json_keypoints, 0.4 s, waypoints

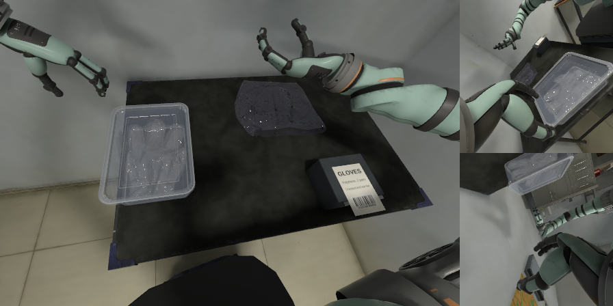R 522 -248 284, 91 23 35, -20 97 -12, 60, tips 13 3 104, 18 76 105, 3 76 106. L 566 119 184, 0 0 -100, 15 99 0, 60, tips 12 -3 104, 18 -76 105, 4 -76 105. Base. Head -20 44. Camera 217 -29 463, 45 -24 -86, -33 -94 10
{"right": {"points": [412.4, -275.7, 242.4, 529.6, -286.8, 288.8, 513.5, -208.9, 278.8], "thumb": [12.7, 2.8, 104.3], "index": [18.2, 75.6, 105.4], "middle": [3.5, 75.6, 105.7]}, "left": {"points": [565.8, 118.2, 304.2, 572.0, 158.1, 184.3, 559.7, 79.0, 184.0], "thumb": [12.4, -3.1, 104.4], "index": [17.8, -75.7, 105.2], "middle": [3.6, -75.7, 105.0]}, "base": [0.0, 0.0, 0.000], "head": [-0.348, 0.767]}

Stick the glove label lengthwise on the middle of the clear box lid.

{"right": {"points": [377.9, -344.8, 202.0, 437.4, -332.0, 312.8, 435.3, -260.7, 276.9], "thumb": [13.4, 3.2, 104.3], "middle": [3.6, 75.7, 105.3]}, "left": {"points": [565.4, 118.0, 303.8, 571.7, 158.1, 184.0, 559.3, 79.0, 183.7], "thumb": [12.6, -3.0, 104.4], "index": [18.1, -75.2, 105.0], "middle": [2.8, -75.9, 104.7]}, "base": [0.0, 0.0, 0.001]}
